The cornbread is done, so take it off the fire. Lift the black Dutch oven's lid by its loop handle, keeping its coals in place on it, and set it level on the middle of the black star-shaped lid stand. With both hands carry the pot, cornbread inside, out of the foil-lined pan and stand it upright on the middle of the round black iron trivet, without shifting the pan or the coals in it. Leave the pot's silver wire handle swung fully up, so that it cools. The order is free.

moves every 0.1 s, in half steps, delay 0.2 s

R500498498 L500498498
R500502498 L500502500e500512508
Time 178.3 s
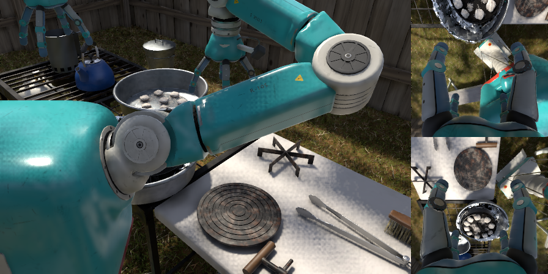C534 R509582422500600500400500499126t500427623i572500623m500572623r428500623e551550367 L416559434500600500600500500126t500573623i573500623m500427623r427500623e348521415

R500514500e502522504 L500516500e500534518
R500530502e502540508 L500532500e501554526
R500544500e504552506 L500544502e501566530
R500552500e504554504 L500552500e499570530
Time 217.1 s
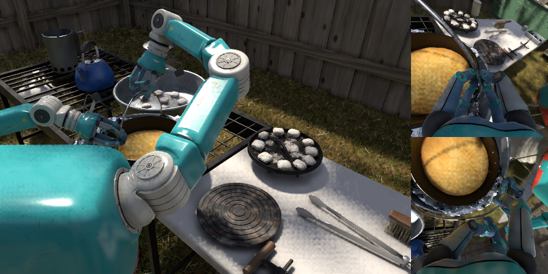C534 R450612477459588476419453465000t500527600i539500623m500522626r460500623e513578432 L439634447591542498537418456004t500508624i508500624m500491624r492500624e321628438

Li496500498
Lr505500498
hold
hold
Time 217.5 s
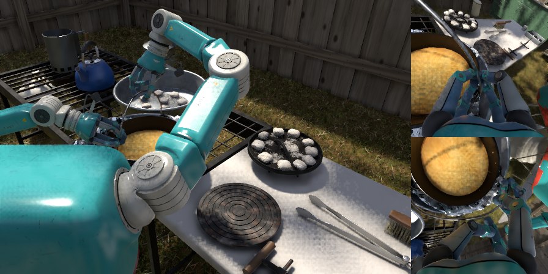C534 R450613477459588476419453465000t500527600i539500623m500522626r460500623e513578432 L439634447591542498537418456002t500508623i507500622m500492623r493500623e321628438

hold
hold
hold
hold
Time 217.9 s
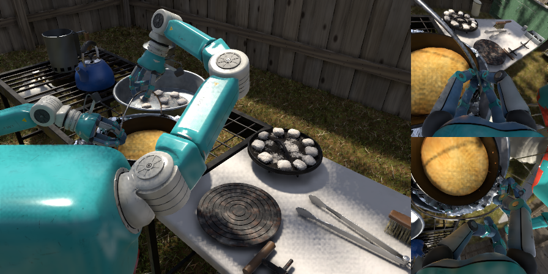C534 R450612477459588476419453465000t500527599i539500623m500522626r460500623e513578432 L439634447591542498537418456003t500508623i507500622m500492623r493500623e321628438

hold
hold
hold
hold
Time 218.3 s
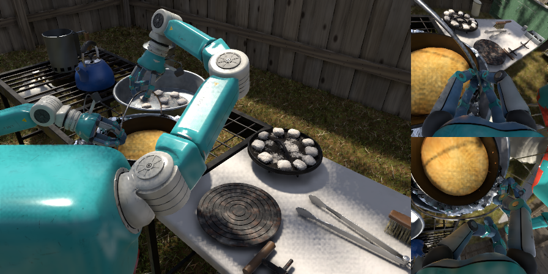C534 R450612477459588476419453465000t500527599i539500623m500522626r460500623e513578432 L439634447591542498537418456003t500508623i507500622m500492623r493500623e321628438

hold
hold
hold
hold
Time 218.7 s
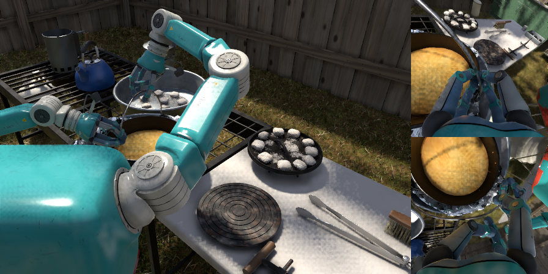C534 R450612477459588476419453465000t500527599i539500623m500522626r460500623e513578432 L439634447591542498537418456003t500508623i507500622m500492623r493500623e321628438

hold
hold
hold
Lm500504498
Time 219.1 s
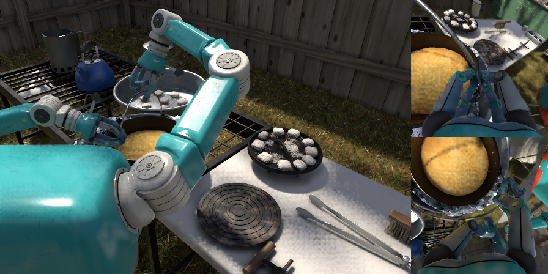C534 R450612477459588476419453465000t500527599i539500623m500522626r460500623e513578432 L439634447591542498537418456003t500508623i507500622m500492623r493500623e321628438

hold
hold
hold
hold
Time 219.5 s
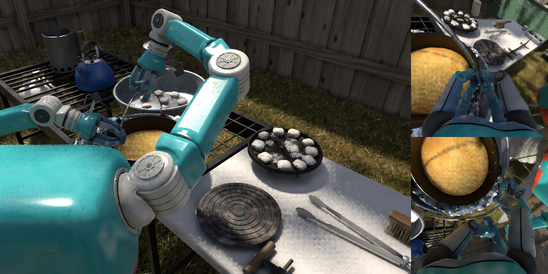C534 R450612477459588476419453465000t500527599i539500623m500522626r460500623e513578432 L439634447591542498537418456003t500508623i507500622m500492623r493500623e321628438

hold
hold
hold
Rt500503494m500494498
